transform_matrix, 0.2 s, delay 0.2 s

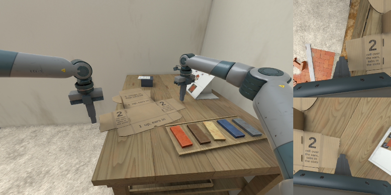R 742 -346 31, 0 -3 -100, 27 -96 3, 0. L 593 196 30, -1 3 -100, 26 -96 -3, 0. Base. Head -8 28. Camera 145 -13 389, 87 -12 -48, -14 -99 0
right matrix: 0.963 0.269 0.002 0.742 0.269 -0.963 -0.033 -0.346 -0.007 0.033 -0.999 0.031; gripper: 0.000
left matrix: 0.964 0.264 -0.010 0.593 0.265 -0.964 0.033 0.196 -0.001 -0.034 -0.999 0.030; gripper: 0.000
base: 0.000 0.000 0.000
head: -0.141 0.496

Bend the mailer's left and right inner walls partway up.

right matrix: 0.963 0.269 0.002 0.740 0.269 -0.962 -0.032 -0.339 -0.006 0.032 -0.999 0.011
left matrix: 0.965 0.264 -0.009 0.594 0.264 -0.964 0.032 0.190 -0.001 -0.033 -0.999 0.010
